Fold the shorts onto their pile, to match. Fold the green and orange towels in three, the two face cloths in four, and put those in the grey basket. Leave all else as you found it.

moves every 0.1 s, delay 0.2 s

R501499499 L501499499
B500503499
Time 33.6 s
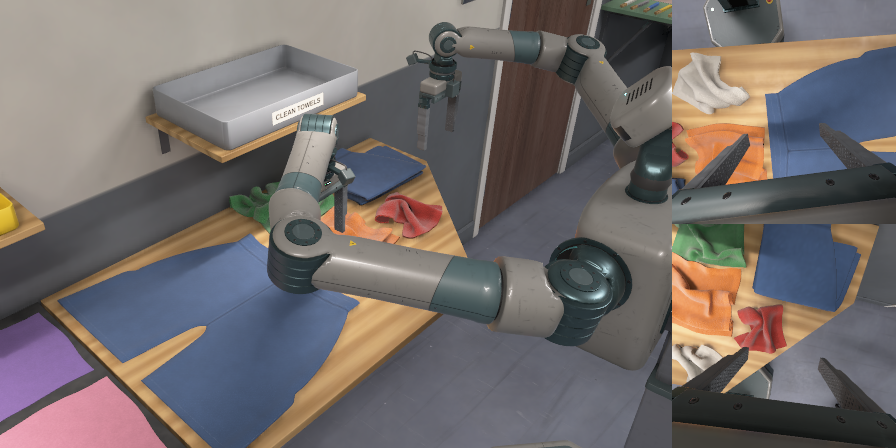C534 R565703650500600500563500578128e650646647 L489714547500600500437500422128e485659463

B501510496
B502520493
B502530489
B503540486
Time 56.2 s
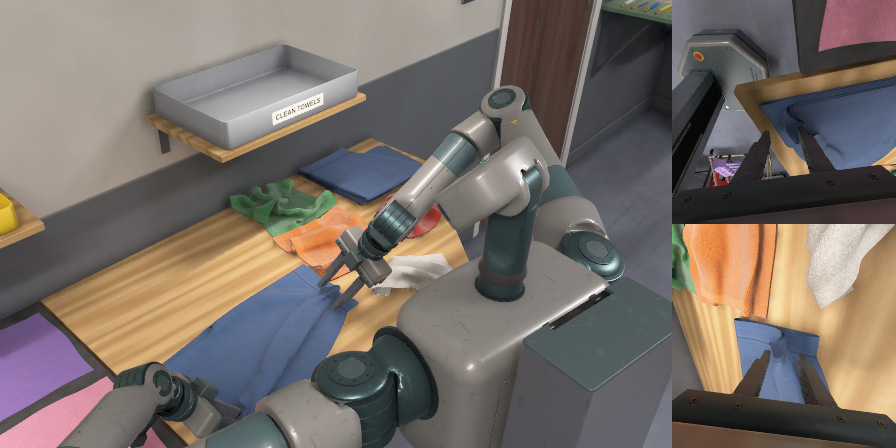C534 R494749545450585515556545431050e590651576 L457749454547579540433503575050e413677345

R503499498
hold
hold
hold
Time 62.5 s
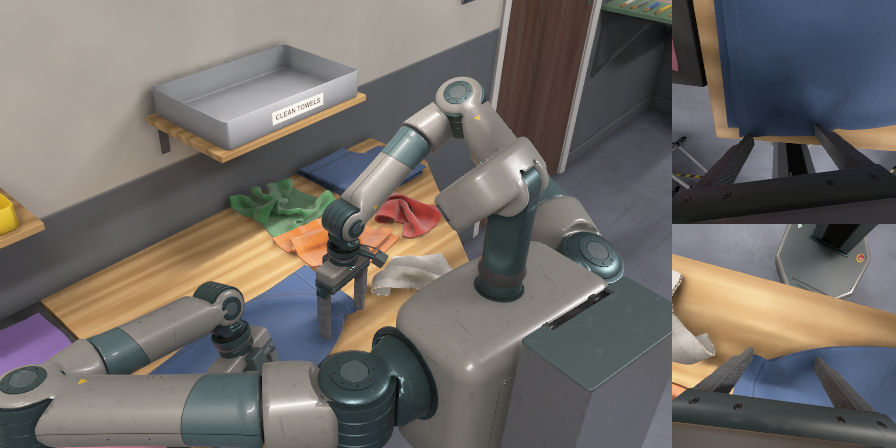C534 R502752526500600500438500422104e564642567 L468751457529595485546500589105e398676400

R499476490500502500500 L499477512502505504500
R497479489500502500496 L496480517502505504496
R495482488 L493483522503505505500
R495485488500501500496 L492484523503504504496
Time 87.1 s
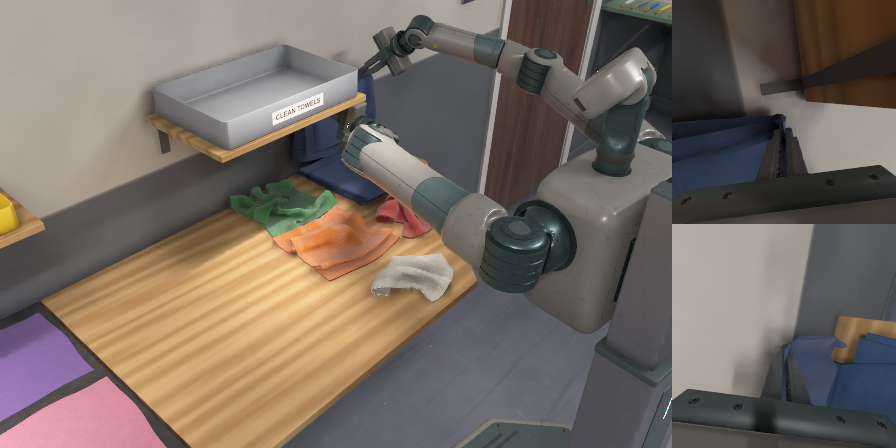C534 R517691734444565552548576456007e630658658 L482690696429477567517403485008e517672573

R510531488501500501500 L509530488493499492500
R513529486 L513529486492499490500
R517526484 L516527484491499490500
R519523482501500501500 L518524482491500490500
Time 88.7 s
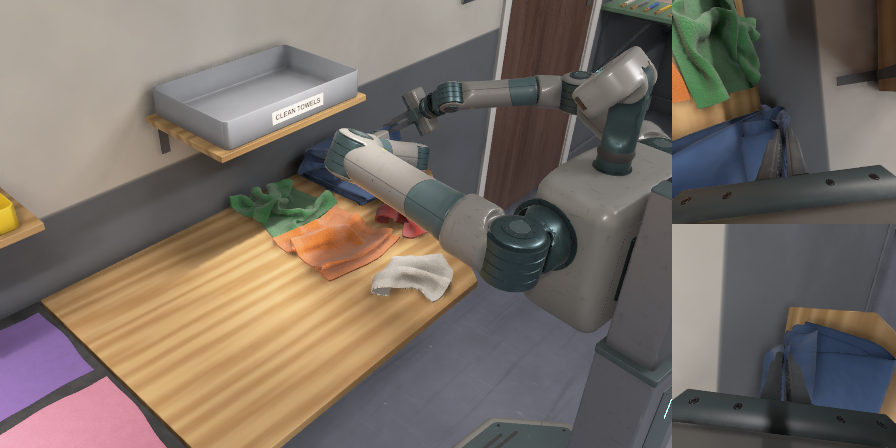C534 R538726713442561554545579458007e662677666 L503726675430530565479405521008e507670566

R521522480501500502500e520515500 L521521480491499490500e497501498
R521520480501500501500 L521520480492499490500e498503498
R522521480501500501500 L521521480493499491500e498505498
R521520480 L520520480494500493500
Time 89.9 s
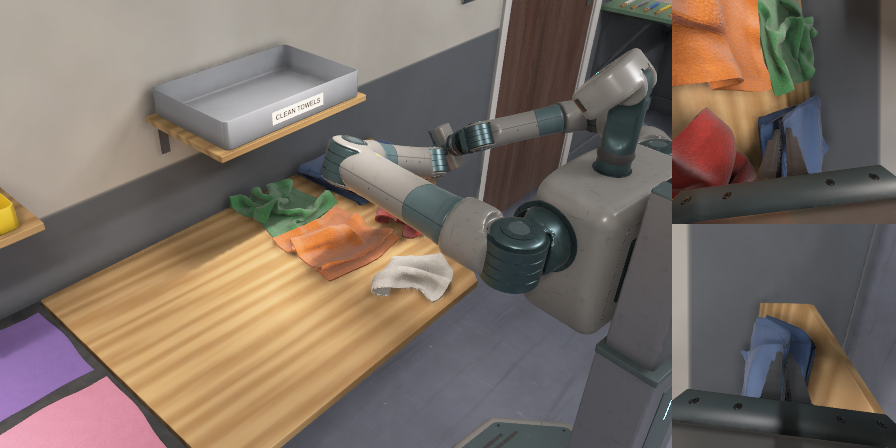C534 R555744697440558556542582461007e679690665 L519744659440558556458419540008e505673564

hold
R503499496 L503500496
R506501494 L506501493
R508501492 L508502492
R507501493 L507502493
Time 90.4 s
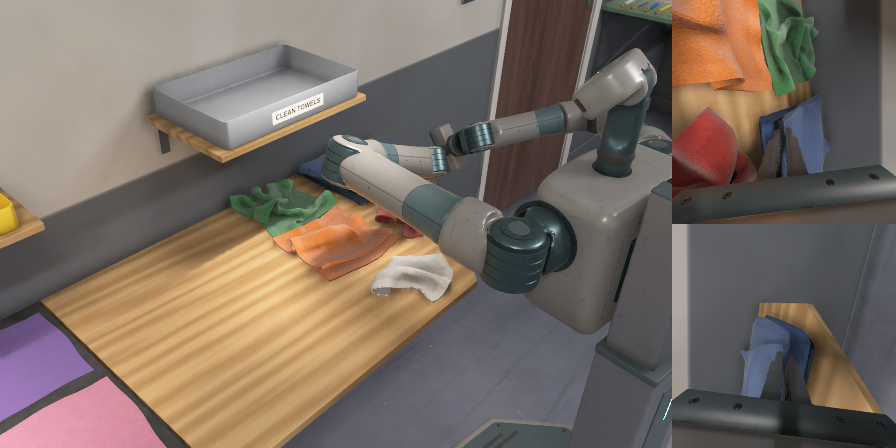C534 R556744696440558556542582461007e679690665 L520744659440559555458419540008e505673564

R505500495 L504501495
R502500497500500500513 L502500497500500499512
R500497499 L500498499
R498495501500500500520 L498496500500500499522
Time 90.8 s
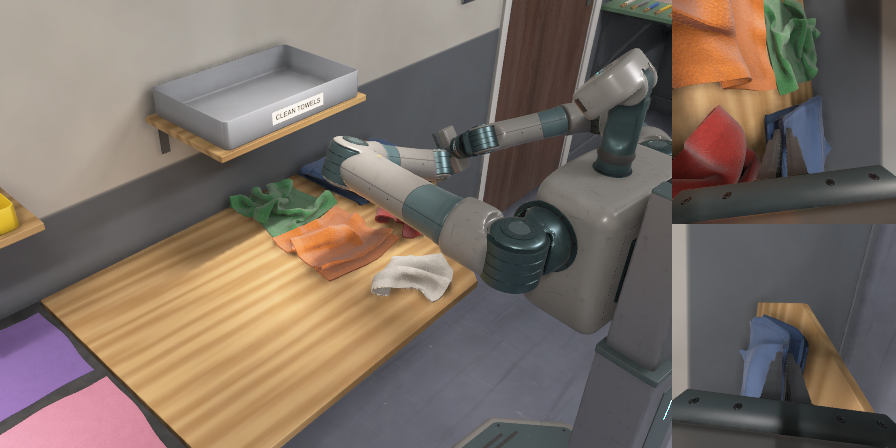C534 R558745694440558556542582461007e681690664 L522745657440558555458419540008e505673564

R496493502 L497496501
R496494502 L497497501
R503494497 L502496497
R511495491e508497499 L509496492e503497501
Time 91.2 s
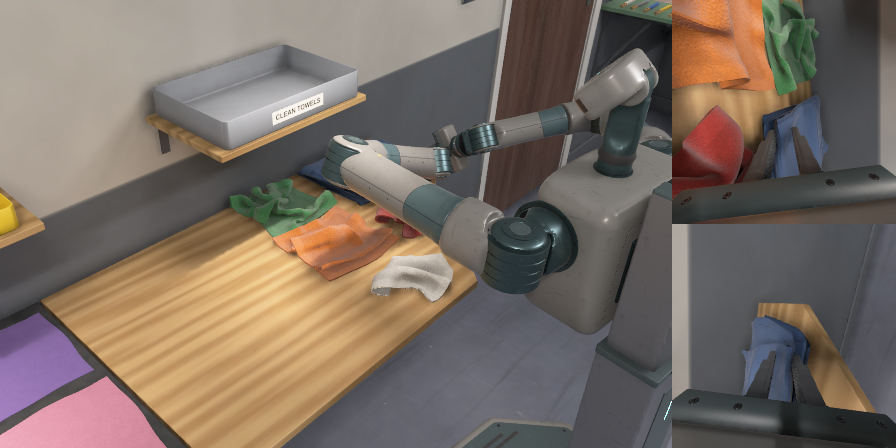C534 R557744695440558556542582461030e681690664 L521743657441559555457419540030e505673564

R520495484e515497498 L518495485e504496502
R523493480e519496498 L524492481e505495504
R519494484 L519493484
hold
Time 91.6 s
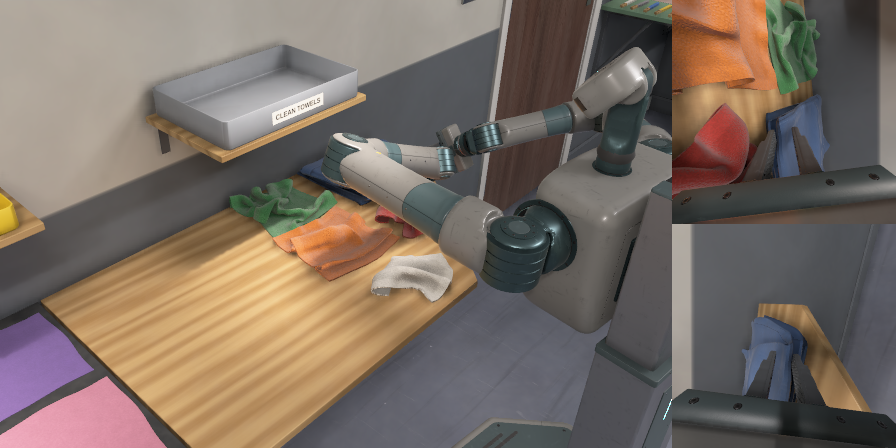C534 R561742692440558556542582461030e683689664 L525742654441559555457419540030e505671564

hold
hold
hold
hold
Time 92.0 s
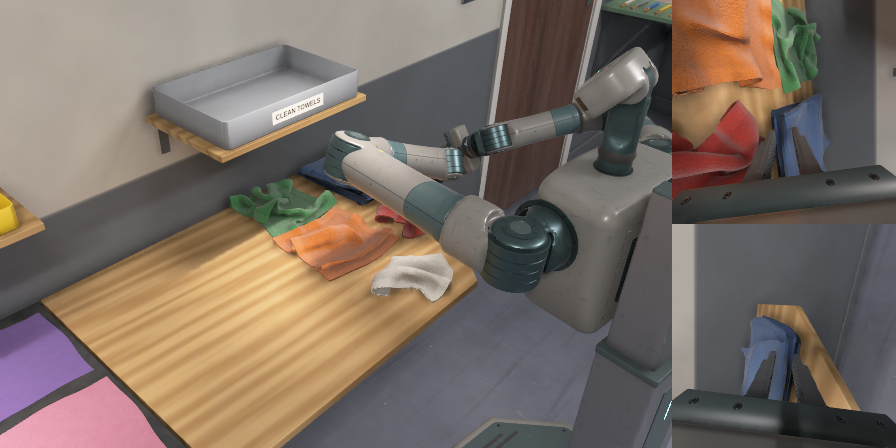C534 R564742689440558556542582461030e688688664 L528741651441559555457419540030e506670565

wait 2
R499498498 L499499498
hold
R499498497 L499499497
hold
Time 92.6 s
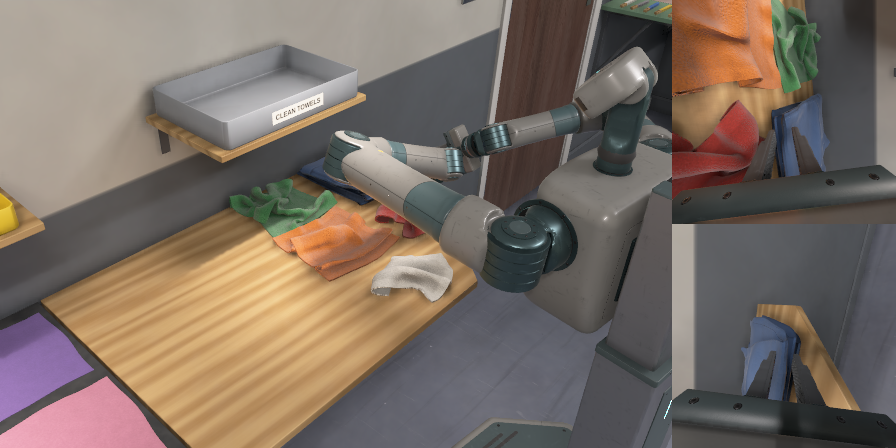C534 R564741689440558556542582461030e688688664 L528741651441559555457419540030e506670565

hold
hold
R504494494499499498503 L503494495499499498503
R508489489496499495508 L507488490497497496508
R512479480493498492500 L510478481495496494500
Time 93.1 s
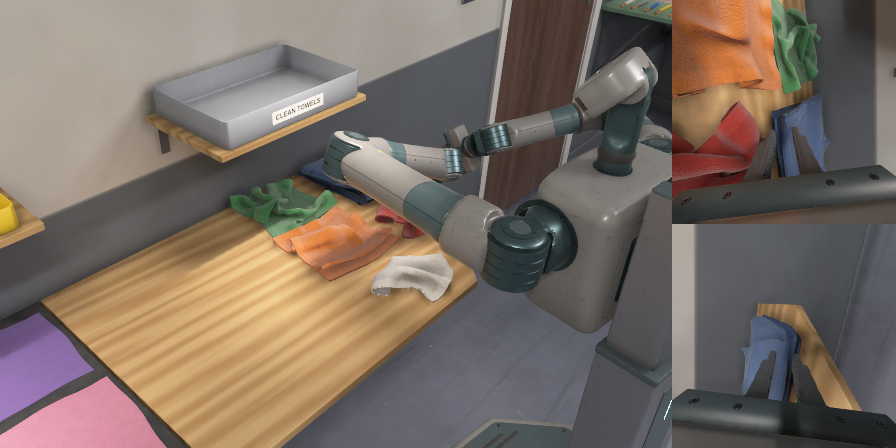C534 R564741689440558555542582461030e687688664 L528741651441559555457419540030e506670565

R513472473491498489505 L511472473494495492505
R511466468490497487500 L508467467493493491500
R507464467489497486503 L503467464493491490503
R503464468490497487500e481462502 L497468462493490490500e488477484
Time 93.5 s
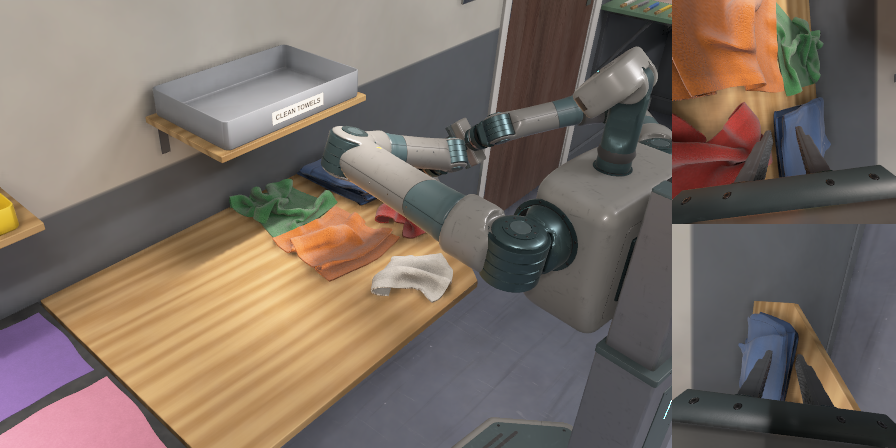C534 R567736684443565550548576456043e688682664 L531736646442565550451424542043e505666563

R500465470491498488503 L493470461493490490503
R497466471492498489500 L489471460494490491500
R495467472492498490500 L487472461495491492500
R495472477494498492500 L487477466496493494500
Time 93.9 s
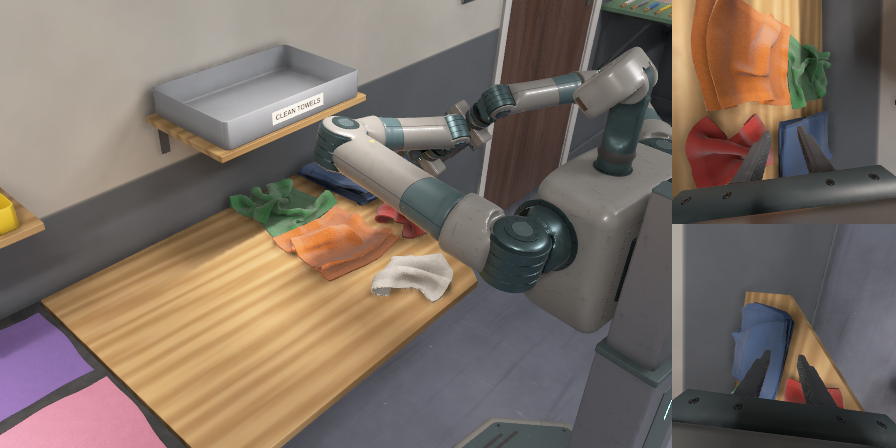C534 R569725673452578540560562450049e683669665 L530725634446575538439434543049e500658558

R496478482495499494500 L490482474497495495500
R498487489 L494490484
L497495492
L499498497499499500500
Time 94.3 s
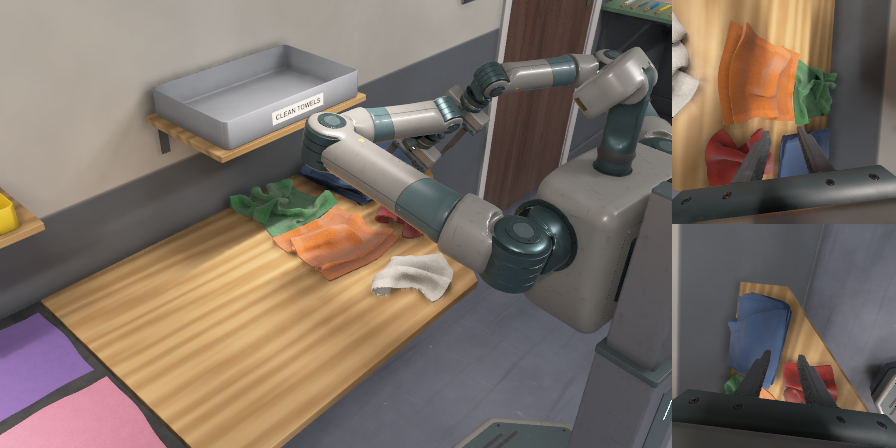C534 R567715665460586532567552446049e676661665 L526717623449581530430441540049e494654550

R500498499
hold
hold
hold
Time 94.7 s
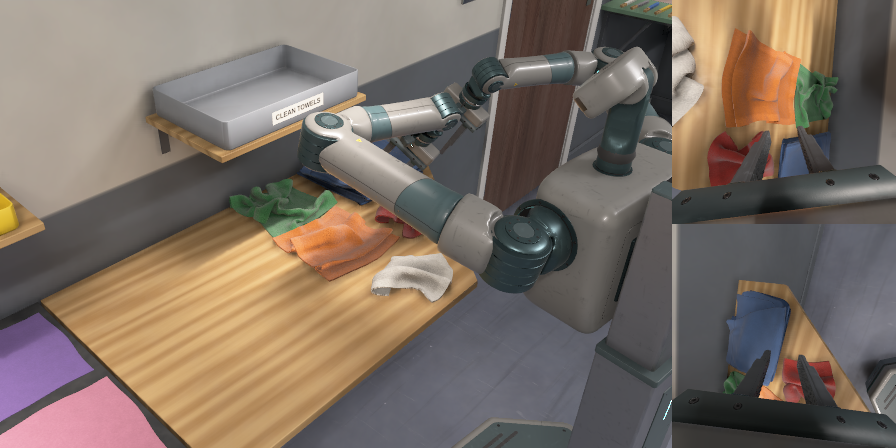C534 R567714664461587531567550446049e675660665 L525716621450582528429442540049e493653549

B500501500
B497507502
B491517506
B484529510
B478539513
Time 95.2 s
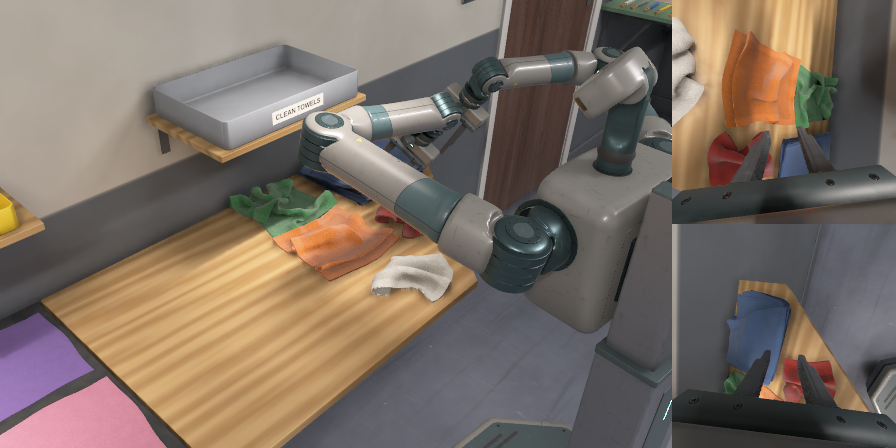C534 R566714664461587531567550446049e674660665 L525716620449582527429442540049e493653548

B473548516
B469554519
B468557520
B468557519
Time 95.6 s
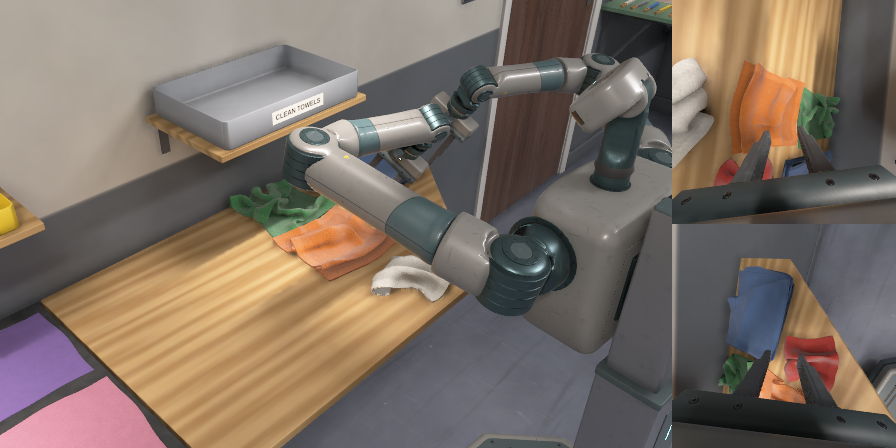C534 R554713645460587530569550448049e662660650 L514716600448582525427442537049e485653527

B470555518
B472549517
B477541515
B483531512
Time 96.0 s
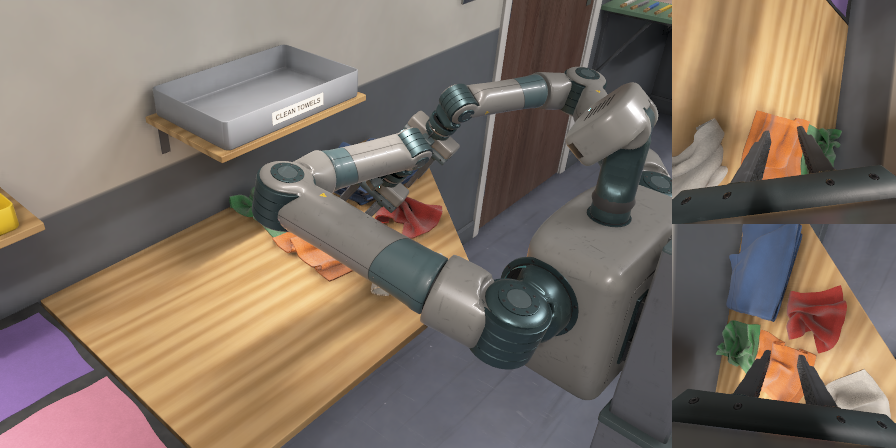C534 R537713615458587528572550452049e645660626 L500716568447582523425442533049e475653494

B490520507
hold
hold
hold
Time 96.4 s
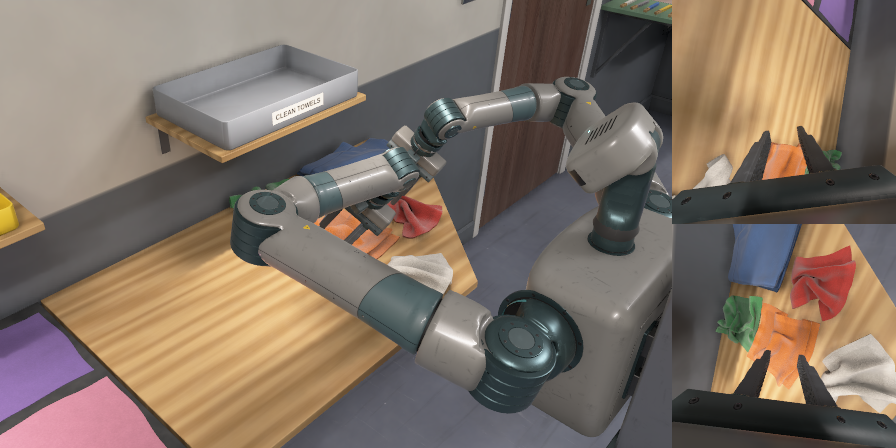C534 R527713597457587527574550455049e635660612 L492716548447582521424442530049e470653474

hold
hold
L500498496
hold
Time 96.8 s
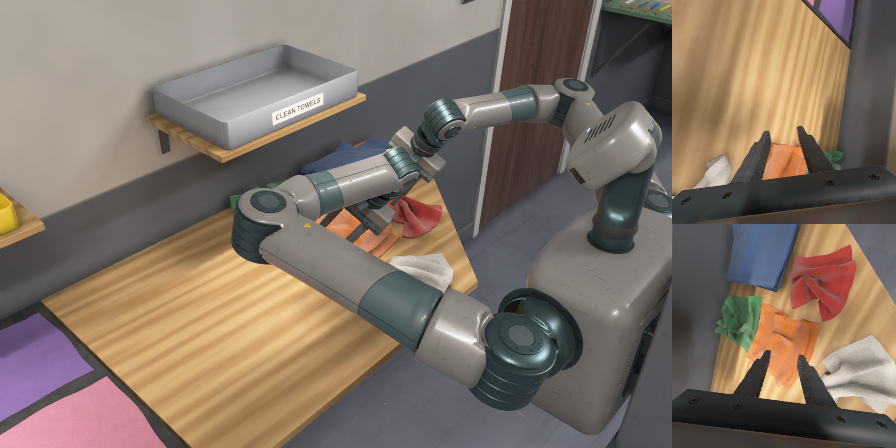C534 R528714598457587526574550454049e635660612 L492716550446582521424443531049e470653474

hold
hold
R501502501499501498500 L500501502499502498500
R503505502498502497494 L500504505498504495495
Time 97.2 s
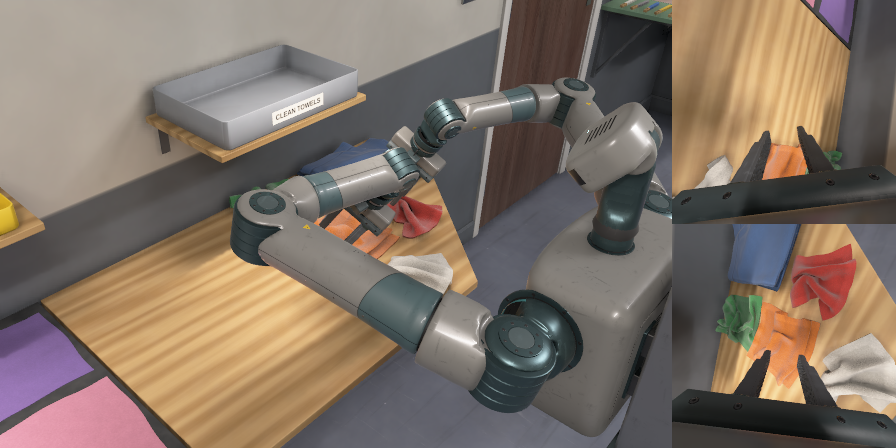C534 R528713597457587526574550455049e635660612 L492716549446582521424442530049e470653473

R504511505496504494500 L500508510496507492500
R505515508495505492490 L501512514494510489495
R506518509494505491500 L502514516493512488500
R506518509494506490496 L501515516493512487496
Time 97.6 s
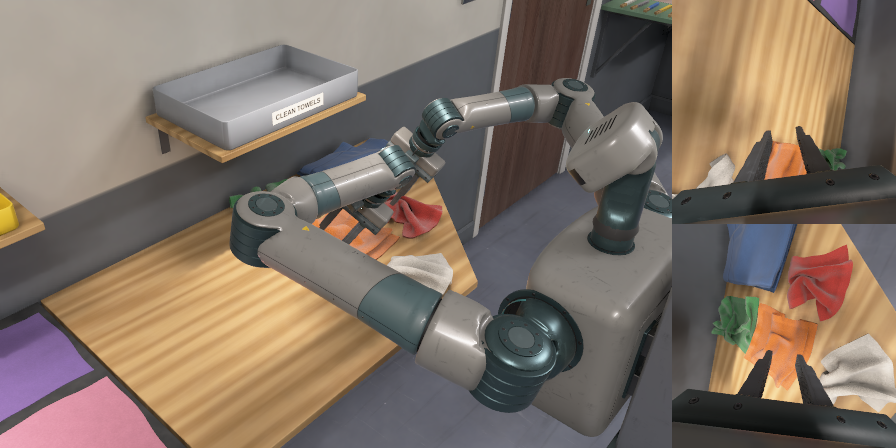C534 R528715598460588525574547452043e634660612 L492717551451585521423447535044e469654473

R506518508494506490500 L501515515494512487500
R505518507494506490495 L502515514494512487496
R505518506494506491500 L502516513494512487500
R505519506493505491500 L502517514493512487497
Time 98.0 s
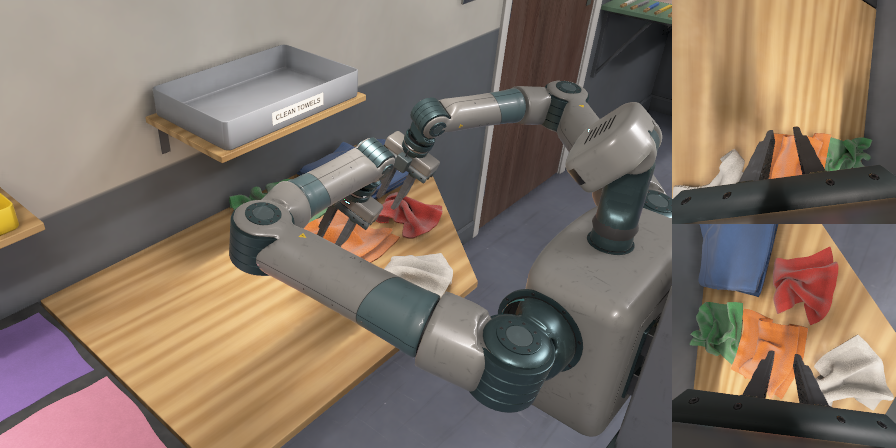C534 R530722602472594520575535444035e631662612 L493722557466592518422462550035e468658473

R506523506493503490500 L503521516492512488500
R506529506492501489495 L504526518492512488500
R506533506492499488500 L505532518491512489500
R505534506492498489500 L504534517491512490496
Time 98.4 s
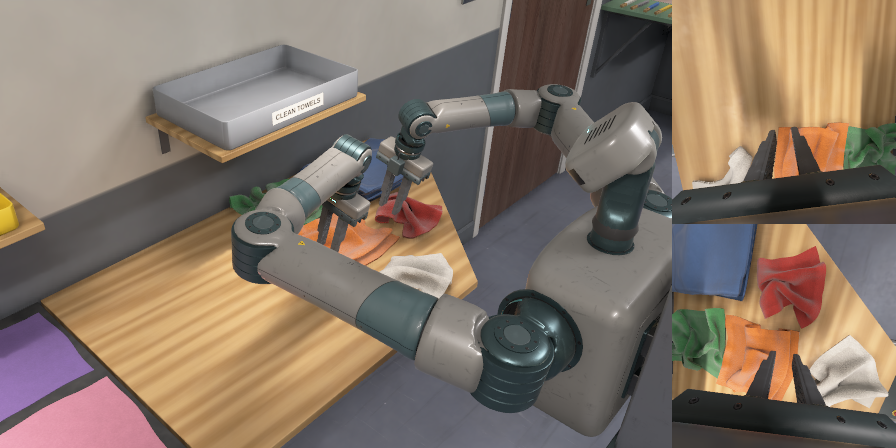C534 R532728604483598513575521437030e627664612 L493728562483598513426479563028e469664476

R504529503493498491500 L504530514492511492500
R503522501495499493500 L504524510494508493500
R503512499497499496500 L503513505
L502506501499502498500
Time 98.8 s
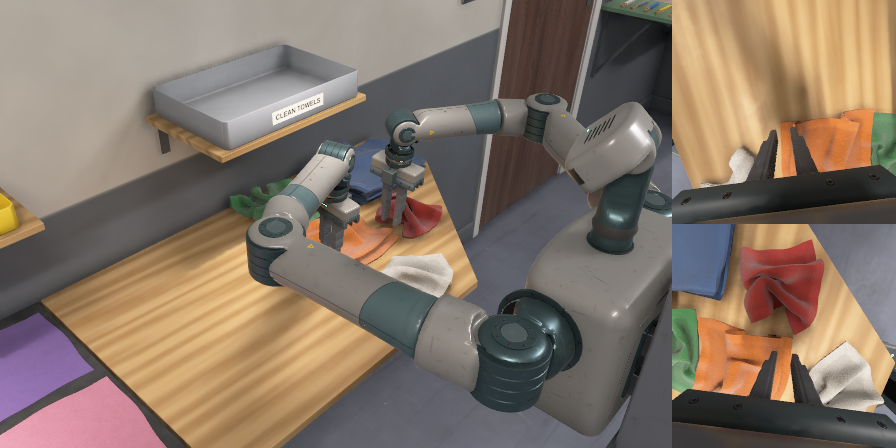C534 R534740606496600503577505437025e622669611 L495740568496600503434496575024e474672484

L500500499
hold
R500499499
hold
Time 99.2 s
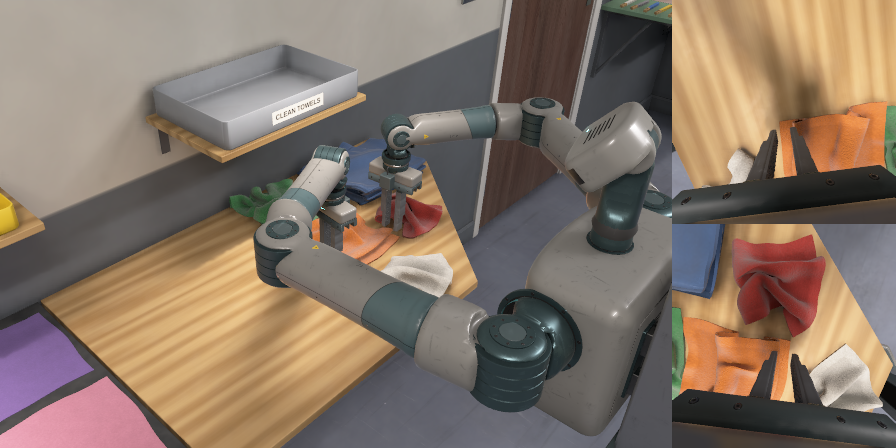C534 R534743606500600500578500438025e620671611 L496744569500600500437501578024e476675486

hold
hold
R499499499
hold
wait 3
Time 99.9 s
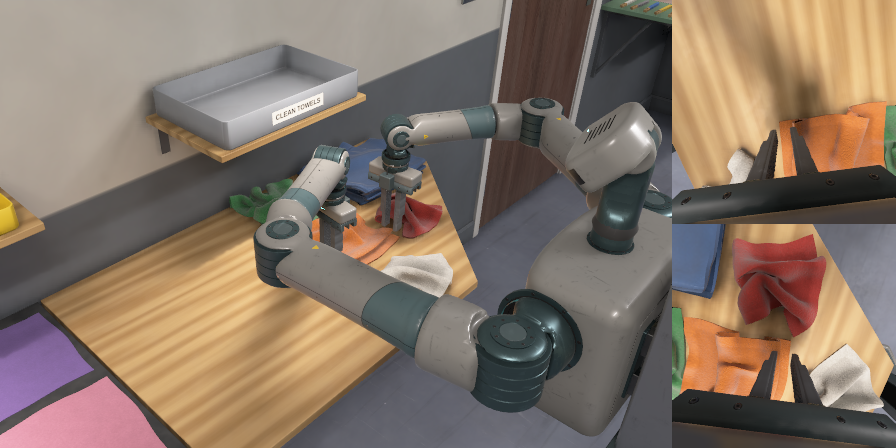C534 R534743607499600500578500437025e620671611 L495743570500600500437500578024e476675486

R504506501501498501489 L501506498502503502490e499500499
R507513503503496503481e510504502 L502513498504506503483e497504495
R509519504504495505500 L502519498506508505500
R507520502504495505500 L502520499506508504500
R505522501503496504500 L501522498504506503500
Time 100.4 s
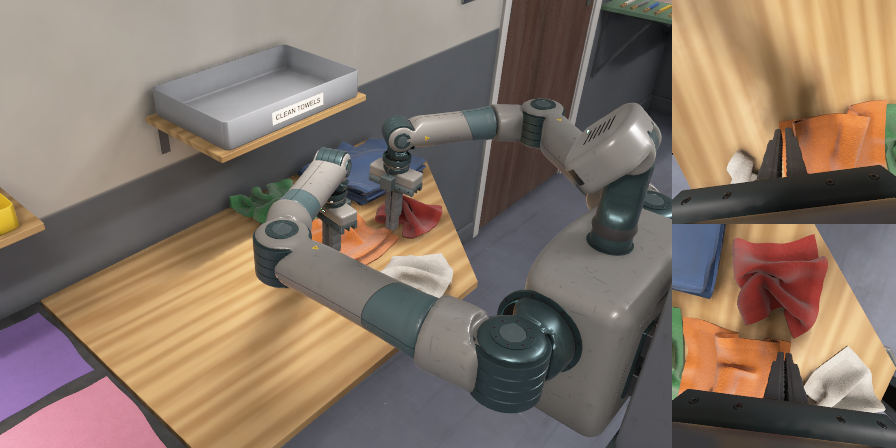C534 R535746607498600501579502439002e621672611 L496745569498600501439498579003e476675485

R502521500502498502511 L500522498502503501510
R498515501 L499515501
R496507502500500500508 L497507503501500500509
R495500502 L497501504
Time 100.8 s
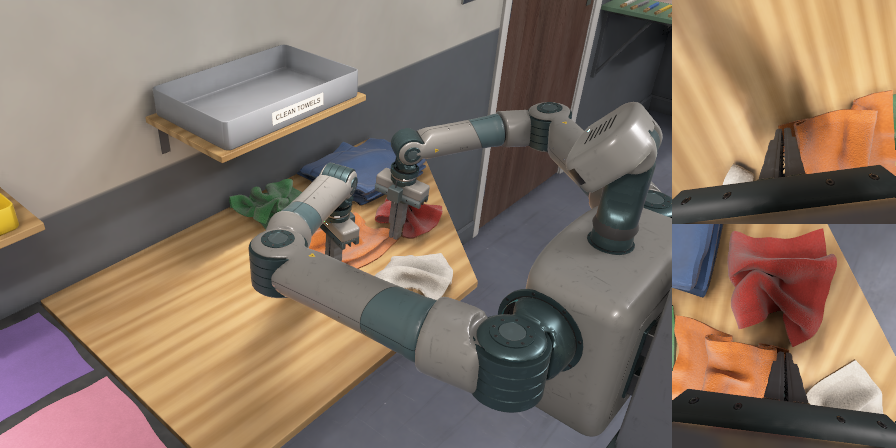C534 R537753608493600505582508443013e626675612 L496753569495600507445492583012e474679483

R495498502500500500509 L497499503500500500508
R495499502 L497499504
R495499502 L497499504
hold
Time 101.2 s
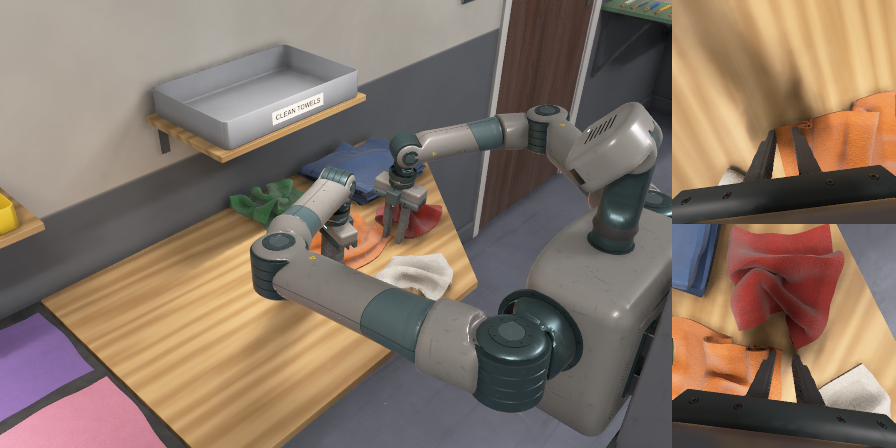C534 R536755609493600505582508443030e624676612 L495755571495600508445491583029e475680484

R498499499500500499500 L499500500
R499500499497500496500 L500501499497500498500
R500501499495500493500 L499503499493500495500
R500502499496500493500
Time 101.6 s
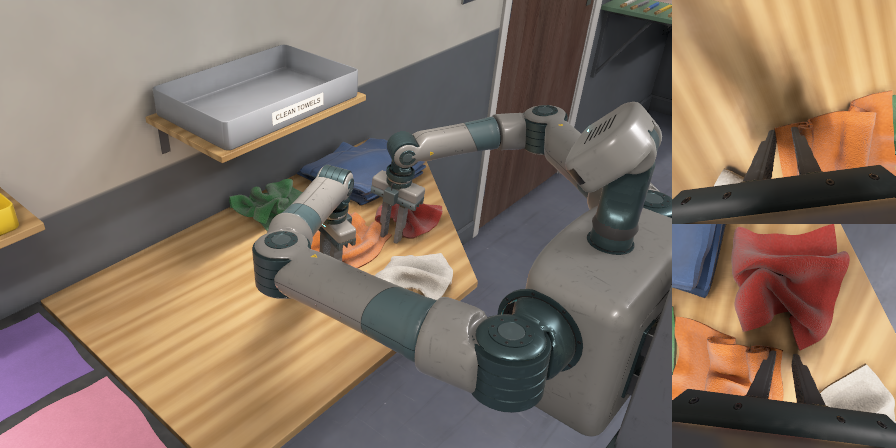C534 R534755610494600505582508443030e623676611 L494754572495600507445492583029e475680485

L500502499
hold
hold
hold
